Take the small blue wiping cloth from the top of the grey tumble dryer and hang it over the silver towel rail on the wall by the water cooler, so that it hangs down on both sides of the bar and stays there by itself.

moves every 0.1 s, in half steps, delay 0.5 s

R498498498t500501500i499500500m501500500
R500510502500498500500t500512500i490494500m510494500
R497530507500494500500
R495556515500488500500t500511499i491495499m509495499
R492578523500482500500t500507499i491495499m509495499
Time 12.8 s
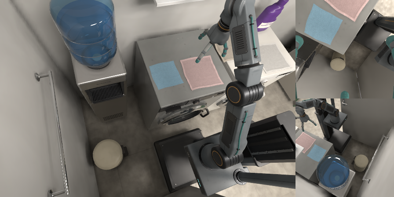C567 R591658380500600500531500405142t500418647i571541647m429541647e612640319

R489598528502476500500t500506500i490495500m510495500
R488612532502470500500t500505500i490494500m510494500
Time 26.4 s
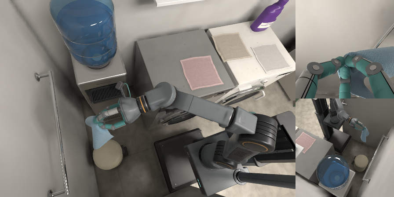C567 R475647287409526469524597509000t500493647i508504648m493505647e604626276

R466500487
R439500478497500506500
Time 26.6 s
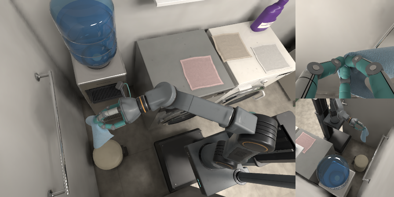C567 R475647287409526469524597509000t500493647i508504648m493505647e604626276

R418500472497500507500
R397500464496500511500m536478465
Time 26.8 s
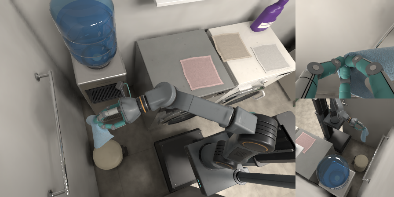C567 R475647287409526469524597509000t500493647i507504648m493505647e604626276

R383500460495502513500
R374500456495502513500
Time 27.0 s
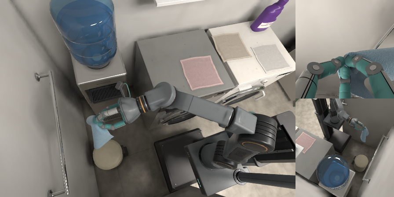C567 R474647286409525469524597509000t500493647i507504648m493505647e604626276

R370500455495502515500
R372500455495500515500
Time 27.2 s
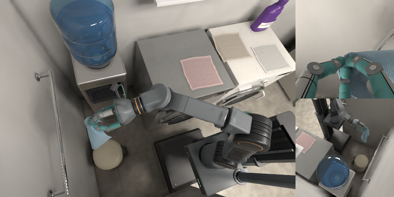C567 R469647285408524468523597508000t500493647i507504648m493505647e601627276

R376500458493500515500
R382504459496500511500
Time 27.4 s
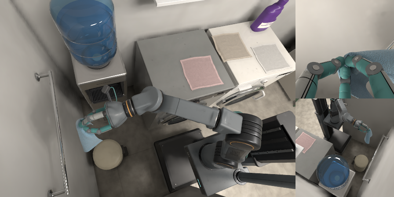C567 R461647282408521468520598507000t500493647i507504648m493505647e595629277

R389512461496500509500
R405532466
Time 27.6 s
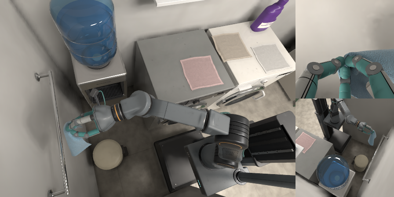C567 R451647279407518468517598506000t500493647i507504648m493505647e587633277

R424552473
R450574482
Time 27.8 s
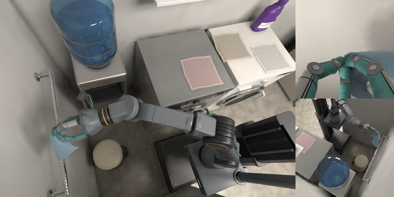C567 R440647275406514468513599505000t500493647i507504648m493505647e578638277

R471586490
R489594496
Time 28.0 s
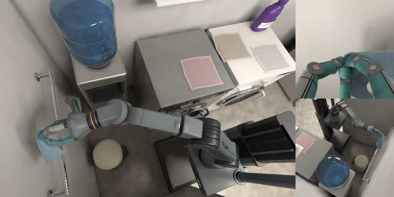C567 R431648272406511468510599503000t500493647i507504648m493505647e569644277

R496594499
R502594500
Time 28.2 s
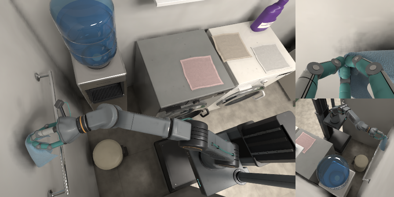C567 R423650269406510468509600503000t500493647i507504648m493505647e561652277

R502594500
R504594501
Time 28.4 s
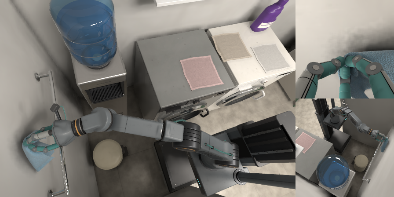C567 R419656268406509468509600503000t500493647i507504648m493505647e556657276

R507590503
R521582508
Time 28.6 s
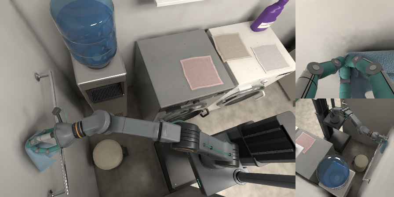C567 R418664267406509468508600503000t500493647i507504648m493505647e555658276

R538572513
R556554519
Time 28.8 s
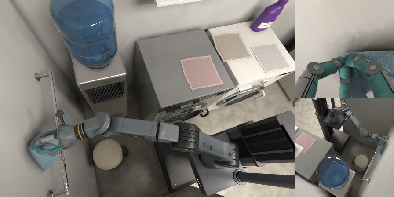C567 R418672267406509468508600502000t500493647i507504648m493505647e554659276

R569538521
R575530524
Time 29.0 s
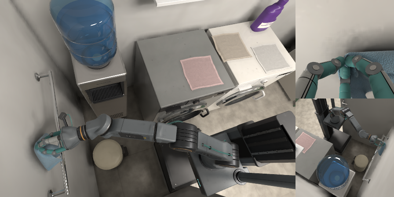C567 R418679267406509468508600502000t500493647i507504648m493505647e554659276

R579526525
R573534524
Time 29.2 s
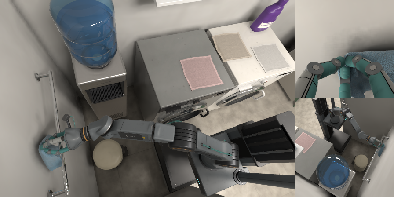C567 R419686268406509468508600502000t500493647i507504648m493505647e553660276

R565544521
R552558518
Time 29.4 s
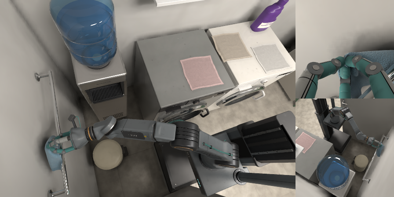C567 R423691269406508468508600502000t500493647i507504648m493505647e555658277

R538570513
R525576507
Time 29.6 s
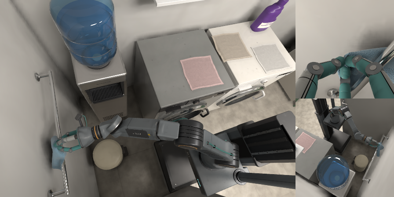C567 R429693271406508468508600502000t500493647i507504648m493505647e558655278

R515580505
R510580502
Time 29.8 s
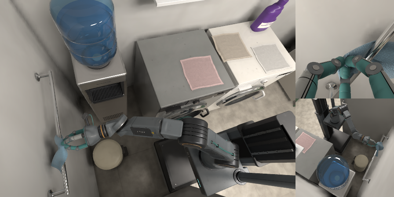C567 R435696273406508468508600502000t500493647i507504648m493505647e561652279

R506574503
R504564501
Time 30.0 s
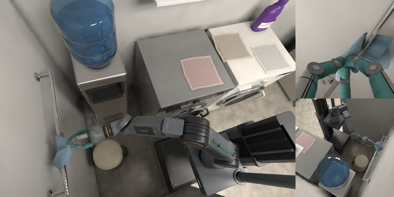C567 R439700275406508468508600503000t500493647i507504648m493505647e562651280

R502550500
R502534500
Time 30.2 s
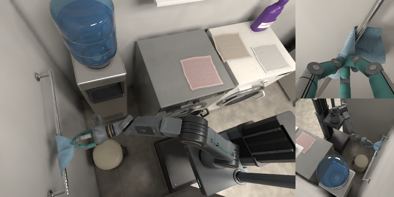C567 R441707275406508468508600503000t500493647i507504648m493505647e561652281

hold
hold
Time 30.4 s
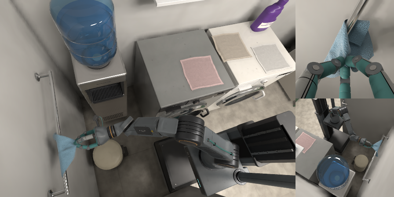C567 R442713275406509468508600503000t500493647i507504648m493505647e559655282

hold
hold
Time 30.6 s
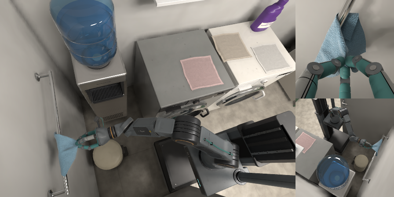C567 R442718275406509468508600503000t500493647i507504648m493505647e557658282

hold
Rt500532477
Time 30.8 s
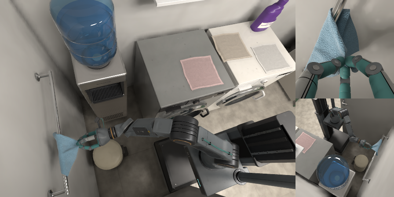C567 R442721275406509468508600503000t500493647i507504648m493505647e555659283

Rt500519486i473484477m526484478
R502500500t500488499i504502496m495502497
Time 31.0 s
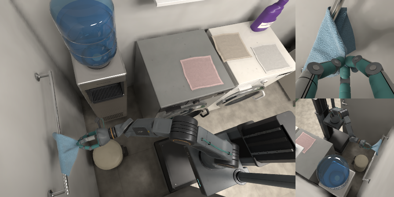C567 R442722276406509468508600503000t500493647i507504648m493505647e555660283

Rt500461501i535520500m464520501
Rt500454501i543526500m460524501
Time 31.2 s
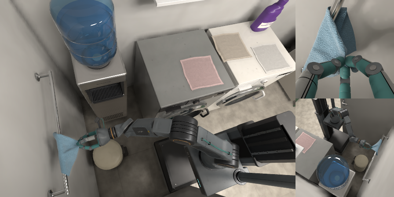C567 R442722276406509468508600503000t500493647i507504648m493505647e555660283

Rt500463500i540524500m460524500
Rt500480498i520512498m480512498
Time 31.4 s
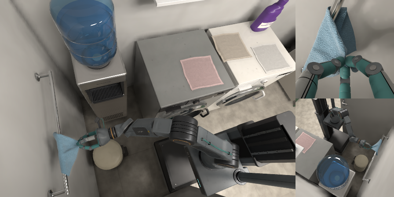C567 R442722276406509468508600503000t500493647i507504648m493505647e555660283

hold
hold
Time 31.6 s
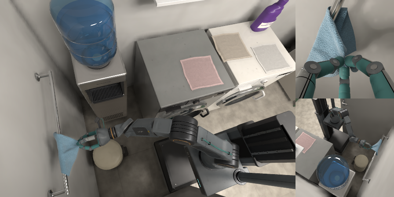C567 R442722276406509468508600503005t500489646i509504646m491504645e555660283

Rt500499500
hold
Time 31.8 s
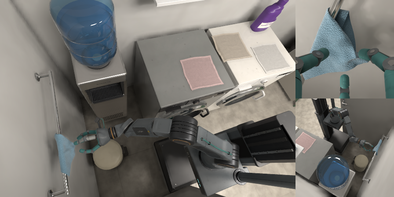C567 R442722276406509468508600503072t500455648i538522648m463521649e555660283

R502500498
hold
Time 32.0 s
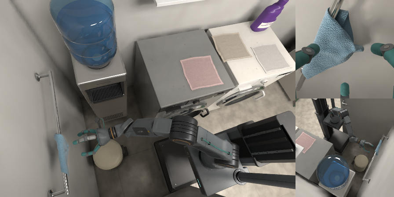C567 R442722276406509468508600503098t500444647i550529647m450529647e555660283

R502502498
hold
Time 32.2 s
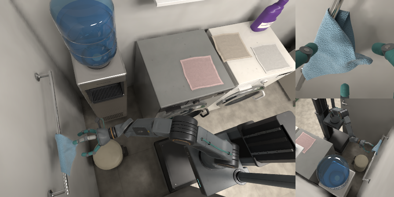C567 R442722276406509468508600503101t500442647i551529646m450529647e555660283

R507498503
R517494505
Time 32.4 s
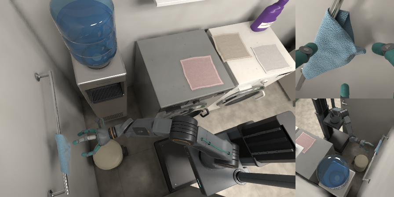C567 R442722276406509468508600503101t500442647i551529646m450529647e555660283

R534488513
R550482516
